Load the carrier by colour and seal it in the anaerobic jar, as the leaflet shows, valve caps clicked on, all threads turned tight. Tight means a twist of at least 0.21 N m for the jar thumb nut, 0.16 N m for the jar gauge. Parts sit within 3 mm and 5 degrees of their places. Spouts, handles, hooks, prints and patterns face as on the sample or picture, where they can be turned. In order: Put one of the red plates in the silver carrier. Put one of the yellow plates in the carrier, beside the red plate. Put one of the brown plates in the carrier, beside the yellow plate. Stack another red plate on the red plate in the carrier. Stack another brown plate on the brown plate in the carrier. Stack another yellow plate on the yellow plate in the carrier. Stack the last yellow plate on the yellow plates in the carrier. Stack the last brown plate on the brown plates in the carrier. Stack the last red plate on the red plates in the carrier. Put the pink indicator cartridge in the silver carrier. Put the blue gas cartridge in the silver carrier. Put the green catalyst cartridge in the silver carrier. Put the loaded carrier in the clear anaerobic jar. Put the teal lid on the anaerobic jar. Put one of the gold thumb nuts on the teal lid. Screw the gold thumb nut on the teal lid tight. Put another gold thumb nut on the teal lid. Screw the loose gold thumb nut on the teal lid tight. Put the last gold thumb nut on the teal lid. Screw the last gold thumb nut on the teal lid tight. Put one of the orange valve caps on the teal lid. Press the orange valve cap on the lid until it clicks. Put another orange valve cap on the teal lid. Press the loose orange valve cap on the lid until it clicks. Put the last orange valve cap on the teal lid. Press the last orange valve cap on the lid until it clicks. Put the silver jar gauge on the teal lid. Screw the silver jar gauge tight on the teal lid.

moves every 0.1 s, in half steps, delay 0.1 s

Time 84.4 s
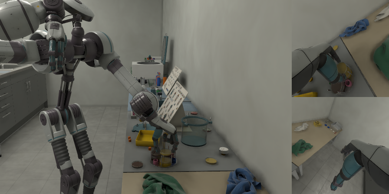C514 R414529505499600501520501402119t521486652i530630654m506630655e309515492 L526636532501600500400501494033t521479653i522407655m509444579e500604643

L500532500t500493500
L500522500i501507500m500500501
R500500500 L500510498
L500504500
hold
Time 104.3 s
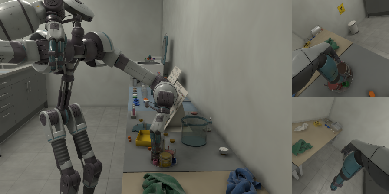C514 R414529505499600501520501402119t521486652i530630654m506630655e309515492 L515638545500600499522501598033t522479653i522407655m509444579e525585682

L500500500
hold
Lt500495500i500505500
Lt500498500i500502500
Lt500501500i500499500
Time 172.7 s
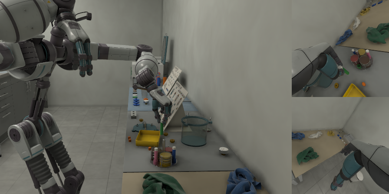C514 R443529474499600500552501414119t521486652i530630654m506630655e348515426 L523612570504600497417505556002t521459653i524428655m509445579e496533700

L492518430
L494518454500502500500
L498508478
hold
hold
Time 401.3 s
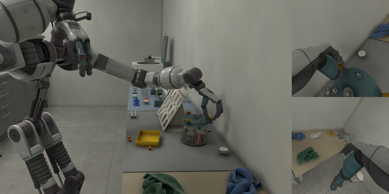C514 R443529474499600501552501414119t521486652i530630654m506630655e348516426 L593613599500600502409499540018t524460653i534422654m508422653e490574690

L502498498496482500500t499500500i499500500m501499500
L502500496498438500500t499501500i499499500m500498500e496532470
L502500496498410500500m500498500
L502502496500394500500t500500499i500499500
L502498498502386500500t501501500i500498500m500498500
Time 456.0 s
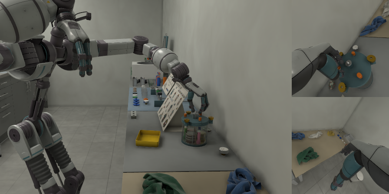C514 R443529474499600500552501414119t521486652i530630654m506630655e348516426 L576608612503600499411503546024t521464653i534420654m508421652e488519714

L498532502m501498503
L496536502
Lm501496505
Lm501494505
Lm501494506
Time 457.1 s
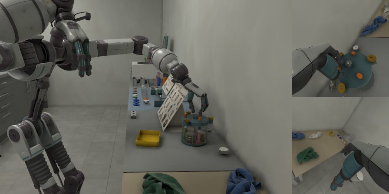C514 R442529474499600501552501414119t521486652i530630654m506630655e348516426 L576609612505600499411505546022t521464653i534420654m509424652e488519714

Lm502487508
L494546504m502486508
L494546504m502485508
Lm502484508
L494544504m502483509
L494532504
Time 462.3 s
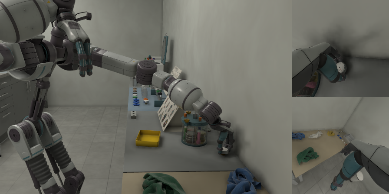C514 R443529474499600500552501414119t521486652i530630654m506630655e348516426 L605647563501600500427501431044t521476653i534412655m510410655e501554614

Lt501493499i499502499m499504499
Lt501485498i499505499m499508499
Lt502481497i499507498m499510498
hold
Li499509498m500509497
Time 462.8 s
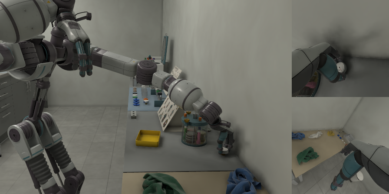C514 R443529474499600500552501414119t521486652i530630654m506630655e348516426 L605647562501600500427501431042t522474653i534413654m509412655e501554613

hold
Lt501483496
L500498500
L498486502e507482509
L497470506500502500500e514466529
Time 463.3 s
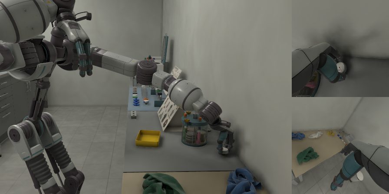C514 R443529474499600501552501414119t521486652i530630654m506630655e348516426 L605646562500600500427500431041t522474653i534413654m509412654e501553614

L490446519500504500500
L479434532500508502500
L472418544498510502500
L466410549498512502500e524420616
L464406551500512502500e513418611
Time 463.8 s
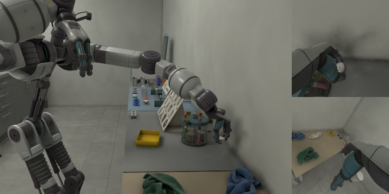C514 R443529474499600501552501415119t521486652i530630654m506630655e348516426 L599629571501600500423501436041t522474653i534413654m509412654e508536638

L462406549500512502500e506424602
L462408549500512502500t500483497i499508499e498432598
L462408553500514502500e492434599
L459414560500514502500e486440601
L453424566500516504500e481448606
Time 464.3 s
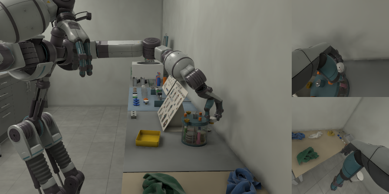C514 R443529474499600501552501415119t521486652i530630654m506630655e348516426 L589606584502600500416501446041t521475653i533414655m509412654e507518664

L450436572500518504500e473456613
L448446576500518502500e467460611
L448470574500518502500
L451490566500516502500
L464508551500512502500
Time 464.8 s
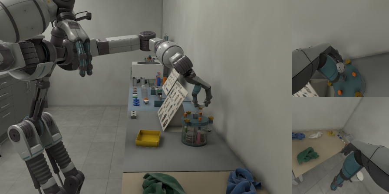C514 R443529474499600501552501415119t521486652i530630654m506630655e348516426 L577595601501600500409501458041t521475653i533414655m509412654e501511686

L479510532500508502500
L491508515
L498504504500502502500
L500500498
hold
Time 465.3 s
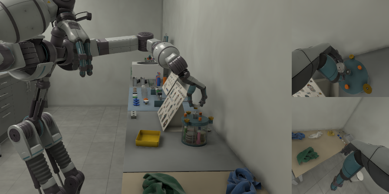C514 R443529474499600501552501414119t521486652i530630654m506630655e348516426 L573597606500600500407500463041t521475653i533414655m509412654e497512696

hold
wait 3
L500500498
L500502494500502500500
L497504492
L497506492500502500500
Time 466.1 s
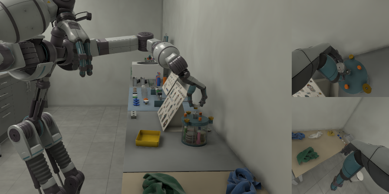C514 R443529474499600500552501414119t521486652i530630654m506630655e348516426 L573597606500600500407500464041t521475653i533414655m509412654e498512696

L499506492500502500500
L499506492500504500500
L499506492
L500506494500502500500
L500508496
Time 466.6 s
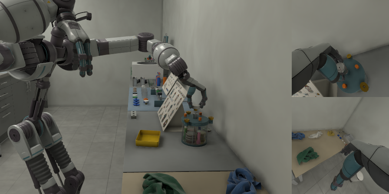C514 R443529474499600500552501414119t521486652i530630654m506630655e348516426 L573599604500600500406500466041t521475653i533414655m509412654e498513695

L500508498e502498496
L500510500e500500500
L500510500
L500510500
L500510500
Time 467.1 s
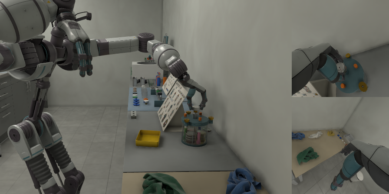C514 R443529474499600500552501414119t521486652i530630654m506630655e348516426 L573601603500600500406500466041t521475653i533414655m509412654e499514694

L500508500
hold
hold
hold
L498508500500512500500
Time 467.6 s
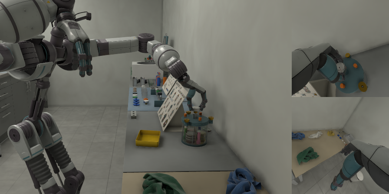C514 R443529474499600500552501414119t521486652i530630654m506630655e348516426 L573602603500600500406500466041t521475653i533414655m509412654e499514694

L496508500500526500500e490498523
L496508500500538500500e486498529
L496510502500548502500t501487498i500506499m500507498e481502540
L496510502500570502500t500496500i500502500m500503500e472504554
L496510502500590502500t500501500i499500500m500501500e470488553
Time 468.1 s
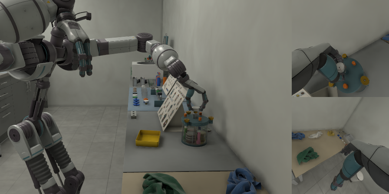C514 R443529474499600501552501414119t521486652i530630654m506630655e348516426 L572602603500600500400500503042t520475653i534413655m509411654e495514702

L496510504500588500500i499499500m500499500e474486544
L496508504498572500500i500501500m500501500
L498504502498530502500i500501500m500501500
L498498500498482502500t500502500i500500499m500499500
L498496498498440500500t500506500i500496499m500495499e511526487
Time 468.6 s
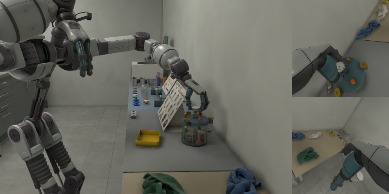C514 R443529474499600500552501414119t521486652i530630654m506630655e348516426 L572603604500600500409499543046t520476653i534411655m509410655e491512708

L500496498498412500500t501505500i500493499m500494499e522540470
L502498498500398500500t501502500i500493500m500496500
L504496498502388498500t501499500i500498500m500499500e543508414
L504498496502384498500e548502394
L502500496502382500500m500501500
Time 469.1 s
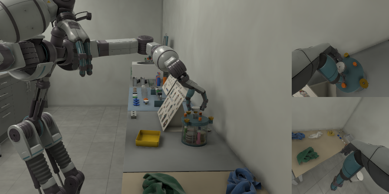C514 R443529474499600500552501414119t521486652i530630654m506630655e348515426 L573602604500600498410499456055t521480653i534404654m509404654e499518693

L502502496504392502500t500496500i500502500m500502500e539514392
L500502498504414502500t500495500i500505500m500504500
L500498498504444500500t500495500m500504500
L500498502502472500500t500499500i500501500m500500501
Lt500495500i500501500m500502500
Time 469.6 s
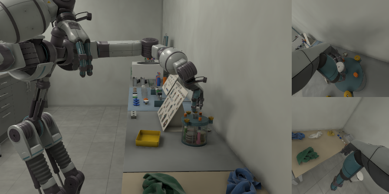C514 R443529474499600500552501414119t521486652i530630654m506630655e349516426 L573602603501600499455500411046t521475653i534409654m509407655e505521676

L498500500t501490498i499504499m500505498
Lt501485497i499506499m500507498
Lt501488497
L500500500502504500500t500488498i500506499m500507499
L500500500500522500500t500490498
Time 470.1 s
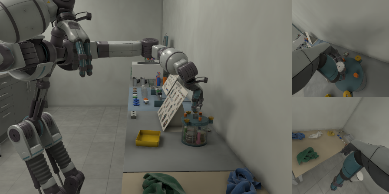C514 R443529474499600501552501414119t521486652i530630654m506630655e348516426 L573602603500600500454500411042t522472653i533410654m509409654e505521675

L498498500500546500500m500506499e487480541
L496500502500576500500t501492499i499504500m500505499
L496500502500600500500t500493499e466482597
L496500502498614500500t500494499i500503500m500504499
L496500502498618500500t500495499i500502499m500503499e453494608
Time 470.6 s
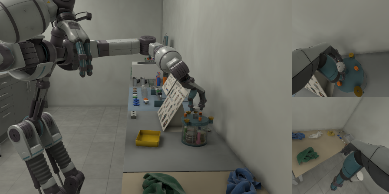C514 R443529474499600501552501415119t521486652i530630654m506630655e348516426 L572602603500600501408500461043t522473653i533410655m509409654e499518693

L496500502498612500500t500496499
L496500502498606500500t499497500i500502500e458486576
L498500502498592500500t499496500
L498500502498576500500t500493499i499504500m500505499
L500500502496534502500t500496499i500502499m500502499e489498517
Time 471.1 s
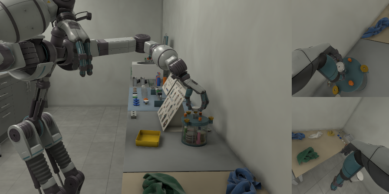C514 R443529474499600501552501414119t521486652i530630654m506630655e348516426 L572602604501600501411500545043t521472653i534410655m509408654e491516710

L500500500496484502500t501500500i500500499m500500499
L500500498498442500500t500501500i500499500m500499500e511520485
L500500496500416500500t500501500i500499500e522552470
L502500498500398500500t500502500i500499500m500499500
L504502500500388500500i500498500m500499500
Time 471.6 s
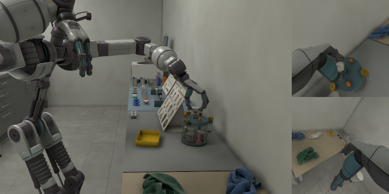C514 R443529474499600500552501414119t521486652i530630654m506630655e348516426 L572602603499600499400499498047t522474653i534408654m509406654e494522704

L504500498502384498500i499500500m500501500e548510400
L502500498502382500500t501500500
L502498496502390500500t500499500i500502500m500502500e541512390
L500502498504412502500i500499500m500501500
L500500498504448502500t500494499i500502500m500502499
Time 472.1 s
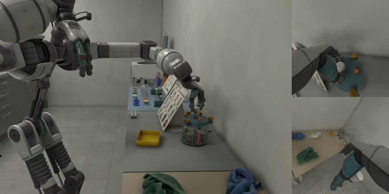C514 R443529474499600500552501414119t521486652i530630654m506630655e348516426 L572602603501600498443499418047t522475653i534408654m509407654e504526681

L498500500504498500500t501488498i500505499m500505498
L498500502502546500500t501484497i499508499m500508498
L498498502502586500500e474480578
L498498504500608500500m500508498
L496498504500618500500t500487498m500507499e453484610
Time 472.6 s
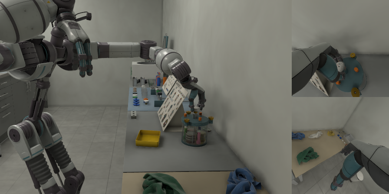C514 R443529474499600501552501414119t521486652i530630654m506630655e348516426 L572602603500600501414500450042t522471653i533410654m509408654e500524691

L496500504498614500500t500488498i500505499m500506499
L498500502498604500500t499490498i500504499e455490586
L498500502498596500500t499493499i500503500m500504499e463484565
L500500502498582500500t499495499i499502500m500503499
L500500502498568500500t499496499
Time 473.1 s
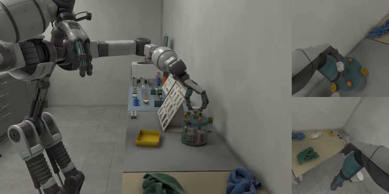C514 R443529474499600501552501415119t521486652i530630654m506630655e348516426 L571602603500600501407500536043t522472653i534409654m509407654e491521710

L500500502496528500500t500498500i500501500m500502500e491498515
L500500502496480500500t500499500i501500500m500500501
L502500498498438500500t501500500i500499500m500499500e512526481
L502500498500414500500e523554464
L504500498500398500500t500501500i500499500m500499500
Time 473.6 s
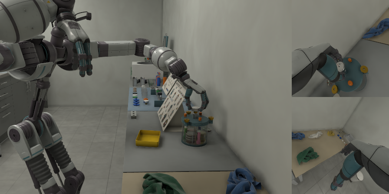C514 R443529474499600500552501414119t521486652i530630654m506630655e348516426 L572602603500600499401500515046t522473653i534408655m509406655e492526708

L502502498500388500500t500502500i500498500m500498500
L504498496502384500500t500501500m500499500e550512396
L502500496502382500500i500500499m500500499
L502500496504392500500t499500500i500504500m500504500e539514390
L500502498504414502500t500498500i500501500m500501500
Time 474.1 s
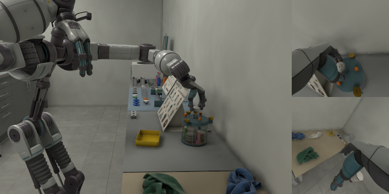C514 R443529474499600500552501414119t521486652i530630654m506630655e349516426 L572602603501600498434499425047t522475653i534408654m509406654e502532685

L502498500504454502500t500493499i499502500m500503499
L498502500504504502500t501487498i499505499m500505498
L498500502502552500500t501484497i499508499m500508498e488484545
L498498502500590500500
L498498502500610500500e460480606
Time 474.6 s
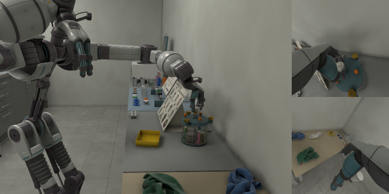C514 R443529474499600501552501415119t521486652i530630654m506630655e348516426 L572602603500600500431500428042t522471653i533409654m509408654e503532683

L498498502500618500500t500488498i500505499m500506499
L498500502498614500500t500490498i500504499m500505499e450490602
L498500502498606500500t500492499i500503500m500503500e455486586
L498498502498598498500t500494499i500502500e461480567
L498500502498584500500t500495499m500502499
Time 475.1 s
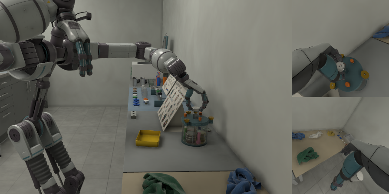C514 R443529474499600501552501414119t521486652i530630654m506630655e348516426 L572602603500600501401499516043t522471653i534409654m509408655e493528706

L500500502496564500500t500497499i500502499m500502499
L502500500496518500500t500499500i500501500m500501500
L500500498496472500500t500499500i500499500m500500501
L500500496498432500500t500500501m500499500e516530475
L502500496500410500500t501500500i500499500e524550456
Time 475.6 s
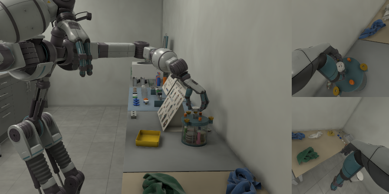C514 R443529474499600500552501414119t521486652i530630654m506630655e348516426 L571602604500600499404500528045t521473653i534408655m509406655e490529711

L504500498500394500500t501501500i500499500m500499500
L504498498500386500500t500500499i499500500m500501500
L502502498502384500500t500501500i500499500m500499500e552516393
L502500498504382500500i499500500m500501500
L502498498504396500500i500503500m500504500e539516392
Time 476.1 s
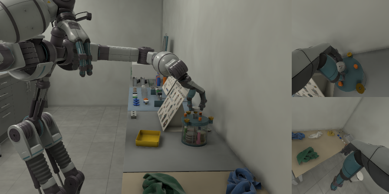C514 R443529474499600500552501414119t521486652i530630654m506630655e349516426 L572602604500600498423499436048t521475653i534407655m509406655e501537690

L502498496504418500500t500496499i500502500m500503499e527504414
L500500500504464500500t501489498i500505499m500505498e515478457
L498500500504514502500t501484497i499507499m500507498
L498498502502562500500t501487498e486470553
L498500502500594500500m500508498
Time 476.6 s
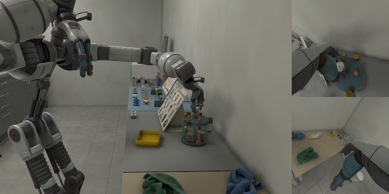C514 R443529474499600501552501414119t521486652i530630654m506630655e348516426 L572602603500600500434500424042t522471653i534410654m509408654e503534684

L496500504500612500500t500489498m500507498
L496500504500618500500t500491498i500504499m500505499
L498500504500614500500t499493498i500503499m500504499
L498500502498606500500t499494499m500503499e455496582
L498498502498596500500t499495499i499502500m500504499
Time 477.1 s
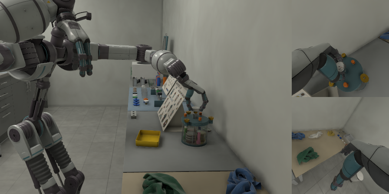C514 R443529474499600501552501414119t521486652i530630654m506630655e348516426 L572602603499600501401499512043t522472653i534410654m509408654e492532707

L498498502496580500500t499493499i499503500m500505499
L500500502496554500500t500495499m500504499
L500500502496506500500t500499500i500501500m500501500
L502500500498458500500t500501500i501500500m500499500
L502500498500422500500i500499500e517542466
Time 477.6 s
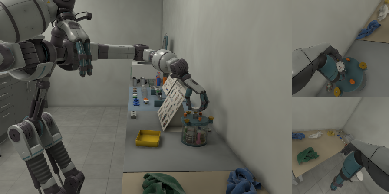C514 R443529474499600500552501414119t521486652i530630654m506630655e348516426 L572602604500600500410500543044t522472653i534409654m509407654e489532713

L502500498500402500500t500501500m500499500e528556446
L502502498500390500500t500501500i500499500m500499500
L504500498502384498500e548522402
L502498496502382500500i500500499
L502498496504386500500t499501500i500502500m500502500e545518384
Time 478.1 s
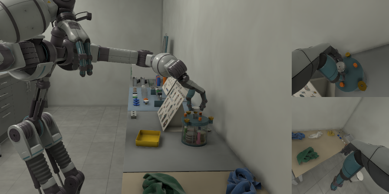C514 R443529474499600500552501414119t521486652i530630654m506630655e349516426 L572602604500600498416499446048t522475653i534408654m509405654e498542693

L500502498504404502500i499500500m500501500e536508399
L502500498504430502500t500495499i499502500m500503499e526488424
L500498500504462502500t501488498i499505499m500505498
Lt501484497i499508499m500507498
L498500500502498500500
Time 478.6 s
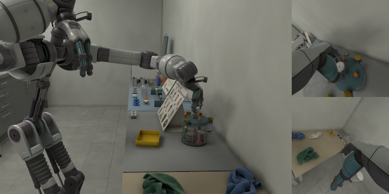C514 R443529474499600500552501414119t521486652i530630654m506630655e348516426 L572602603500600500455500411042t522471652i534409654m509408654e504542678

Li499508499m500507499
Lt501486498
L500500502500504500500t501487498i499507499e500488504
L500500502500524500500t501488498m500505499e498466522
L500502502500548500500t500490498i500505499m500504499e492458545
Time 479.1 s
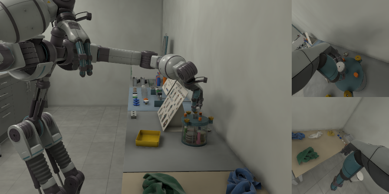C514 R443529474499600501552501414119t521486652i530630654m506630655e348516426 L572602603501600500450500414042t522471653i533410654m509409654e504539679

L500502502500578500500t500492499i500504500
L500502502500602502500t500494499i500503499m500503499
L500502504500616500500
L498502504498618500500t501495500i500502500m500502500
L498502504498612500500t501494499e450494596
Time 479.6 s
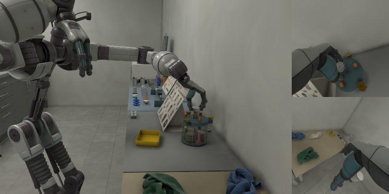C514 R443529474499600501552501415119t521486652i530630654m506630655e348516426 L572602603500600501404500472043t521472653i534410654m509409654e498535696

L500502502498604498500t500492499i499504500m500503500e458486576
L500502502498590498500
L500502502496574500500t499495499i499503499m500502499
L502502502496534500500t500498500i500501500m500501500
L502502500496486500500t501500500i501500500m501500500
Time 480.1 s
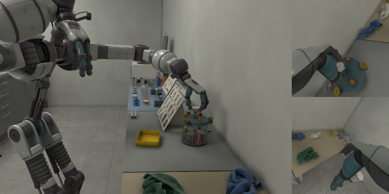C514 R443529474499600501552501414119t521486652i530630654m506630655e348516426 L572602604500600500413500549043t522472653i533409654m509408654e489533713

L502502498498442500500t501500500i500499500m500499500e510530479
L502502496500412500500t500501500i500499500m500499500e521560456
L502502496500394500500i500499500m500499500
L504502498500386500500t500502500i500498500m500498500
L504498498502382500500t500501500e550520396
